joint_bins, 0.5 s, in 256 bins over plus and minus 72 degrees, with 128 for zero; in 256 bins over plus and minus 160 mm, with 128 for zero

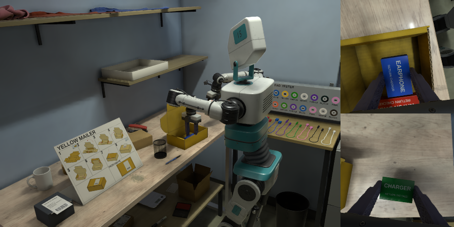R joints 90 72 -85 128 -101 88 -113, 412 -305 116, 25 -5 -97, -19 -98 0, 73. L joints 97 1 -111 85 -80 70 -20, 423 -47 18, 0 0 -100, -98 19 0, 58. Torso joints 381. Base. Camera -466 1491 850, 53 -77 -35, -84 -55 -5

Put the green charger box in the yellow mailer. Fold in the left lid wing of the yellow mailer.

128 128 128 128 128 128 128 133 127 128 127 127 127 127 128 146 128 128 128 128
